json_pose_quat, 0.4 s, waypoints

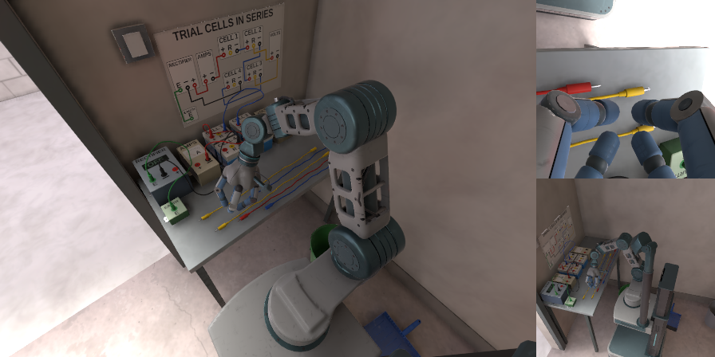R 403 -15 88, -6 44 -90, 63 72 31, 23, tips 0 -21 158, 21 0 158, 0 21 157, -21 0 157. Base. Head -34 50. Camera 5 120 696, 53 -36 -77, -56 -83 0
{"arm": {"position": [0.403, -0.015, 0.088], "rotation": [0.101, -0.317, -0.921, -0.203], "gripper": 0.023, "thumb": [0.000, -0.021, 0.158], "index": [0.021, 0.000, 0.158], "middle": [0.000, 0.021, 0.157], "ring": [-0.021, 0.000, 0.157]}, "base": [0.000, 0.000, 0.000], "head": [-0.592, 0.873]}

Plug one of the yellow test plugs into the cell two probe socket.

{"arm": {"position": [0.398, 0.030, 0.062], "rotation": [0.096, -0.321, -0.920, -0.202], "gripper": 0.024, "thumb": [0.000, -0.021, 0.157], "index": [0.021, 0.000, 0.157], "middle": [0.000, 0.022, 0.158], "ring": [-0.022, 0.000, 0.157]}}
